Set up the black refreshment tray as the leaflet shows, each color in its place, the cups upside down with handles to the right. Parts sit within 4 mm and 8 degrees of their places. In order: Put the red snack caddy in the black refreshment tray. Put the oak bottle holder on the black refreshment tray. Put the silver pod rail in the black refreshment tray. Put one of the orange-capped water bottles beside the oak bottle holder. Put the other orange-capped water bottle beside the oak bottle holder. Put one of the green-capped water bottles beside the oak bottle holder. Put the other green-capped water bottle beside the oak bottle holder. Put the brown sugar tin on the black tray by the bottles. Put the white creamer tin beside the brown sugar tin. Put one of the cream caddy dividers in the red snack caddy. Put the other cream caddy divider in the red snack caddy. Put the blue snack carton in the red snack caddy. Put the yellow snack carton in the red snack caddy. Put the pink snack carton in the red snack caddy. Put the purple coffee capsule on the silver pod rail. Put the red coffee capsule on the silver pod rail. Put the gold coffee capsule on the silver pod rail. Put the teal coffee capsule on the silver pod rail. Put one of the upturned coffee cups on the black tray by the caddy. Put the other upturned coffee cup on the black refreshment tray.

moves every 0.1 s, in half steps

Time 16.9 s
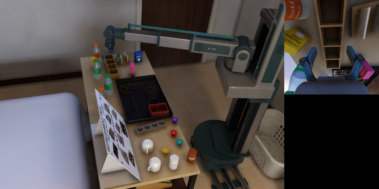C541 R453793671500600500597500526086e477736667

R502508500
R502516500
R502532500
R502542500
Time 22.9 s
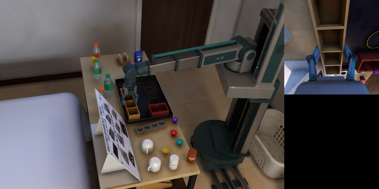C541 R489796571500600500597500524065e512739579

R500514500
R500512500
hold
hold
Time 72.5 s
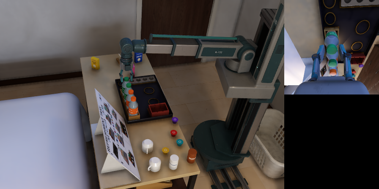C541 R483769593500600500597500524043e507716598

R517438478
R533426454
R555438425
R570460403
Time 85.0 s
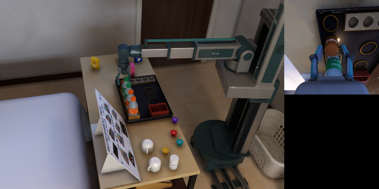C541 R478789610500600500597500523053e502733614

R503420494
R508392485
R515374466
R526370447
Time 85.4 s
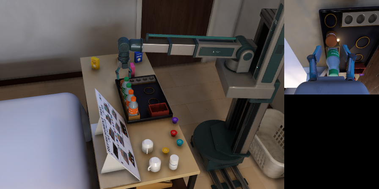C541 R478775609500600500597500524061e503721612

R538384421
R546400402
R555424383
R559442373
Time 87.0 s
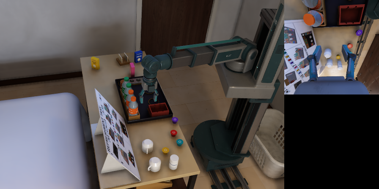C541 R515758531500600500597500523061e535706545

R564532362
R564536362
R564536364
R564538364
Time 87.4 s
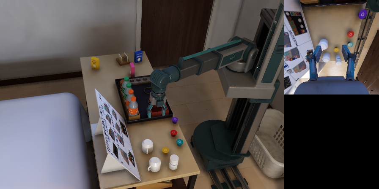C541 R525763510500600500597500523061e543710526

R562538363
R562542363
R562542365
R563544368
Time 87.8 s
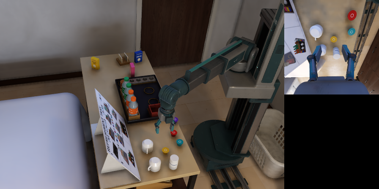C541 R535769489500600500597500523061e551715507

R561552371
R557558381
R544562405
R532562434
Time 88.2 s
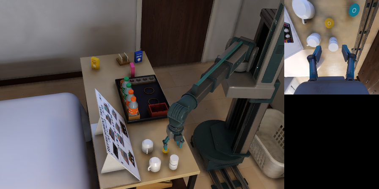C541 R544778470500600500597500523061e558723490

R518548462
R509532481
R505516493
hold
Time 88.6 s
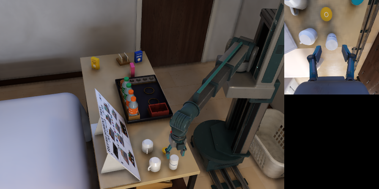C541 R546784465500600500597500523061e560728486

R500502500
hold
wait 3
R500508500
R500518500
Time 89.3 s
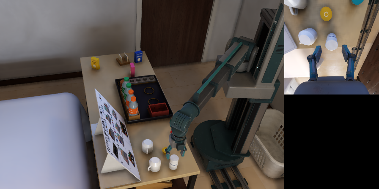C541 R546784465500600500597500523061e560729486

R500534500
R500544500
R500540500
R500528500
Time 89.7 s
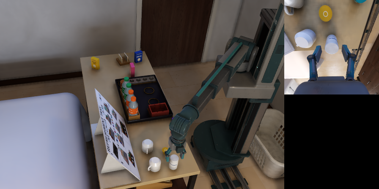C541 R546790465500600500597500523061e560734486

R500514500
hold
hold
R500500500500500500475
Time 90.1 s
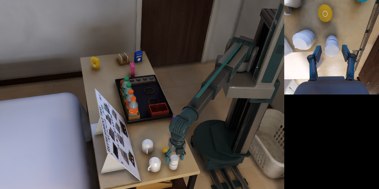C541 R546792465500600500597500523061e560735486

R500500500
hold
hold
hold
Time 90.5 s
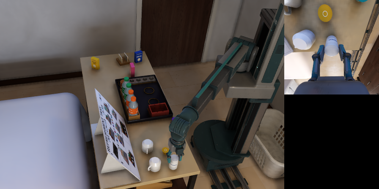C541 R546792465500600500597500523041e560735486

hold
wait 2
R497484504
R494464511
R482440538
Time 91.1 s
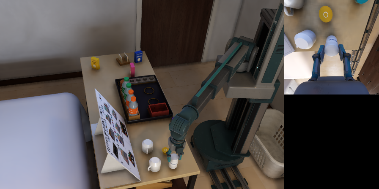C541 R546789466500600500597500523041e560734486

R470426570
R457422601
R449426618
R446430626
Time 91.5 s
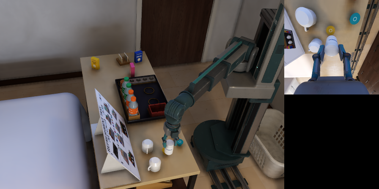C541 R539777481500600499597500523041e555724498

R443434629
R443436631
R443438631
R441440633
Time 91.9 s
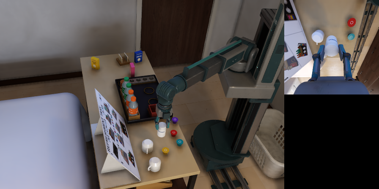C541 R530767501500600499597500523041e548715516

R441442633
R441442633
R442444635
R440446635
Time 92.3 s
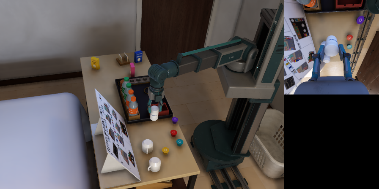C541 R521758521500600499597500523041e541707535

R440448635
R440450635
R440452637
R440456639
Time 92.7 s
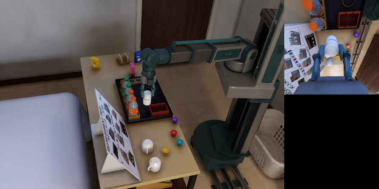C541 R511751542500600499597500523041e533701553

R440460639
R440464641
R438468641
R438472641
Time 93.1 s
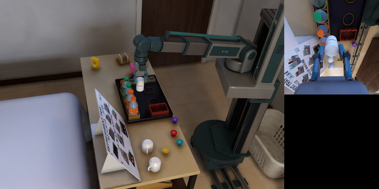C541 R502745564500600499597500524041e525696571

R437478643
R437486643
R437494643
R437506643
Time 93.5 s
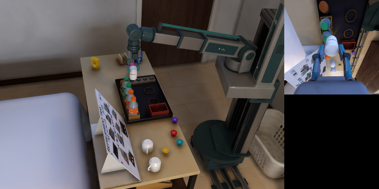C541 R493743583500600499597500523041e516693590

R438516641
R440532639
R443548633
R446570624
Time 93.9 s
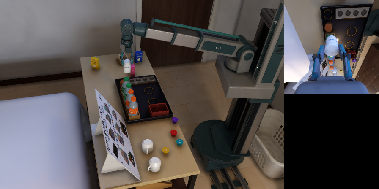C541 R482748607500600499597500523041e507696608

R452592610
R460612593
R467628574
R476634555
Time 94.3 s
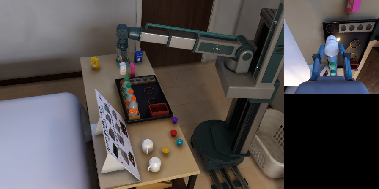C541 R476763620500600499597500524041e501710622

R484634538
R491618523
R496594514
R497562508
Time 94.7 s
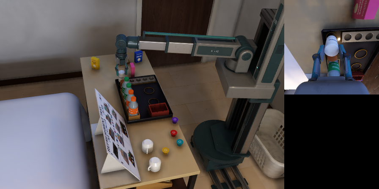C541 R474783625500600500597500524041e499727626

R499536504
hold
R500506500
hold
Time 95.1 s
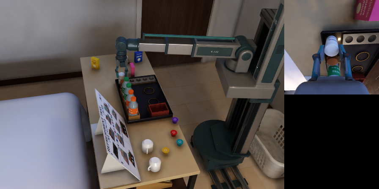C541 R474787625500600500597500523041e499731626

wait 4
R500502500
R500506500
R500512500
R500516500
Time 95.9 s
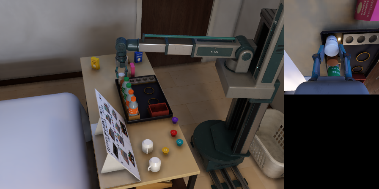C541 R474788625500600500597500523041e499731626

R500516500
R500512500
hold
hold
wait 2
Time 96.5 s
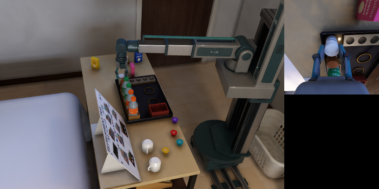C541 R474790625500600500597500523041e499733626

hold
R500502500500500500512
hold
hold
R500500500
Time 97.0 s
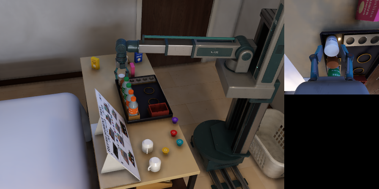C541 R474790625500600500597500523053e499734626

hold
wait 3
R500482500
R499462504500498500468
R498438526
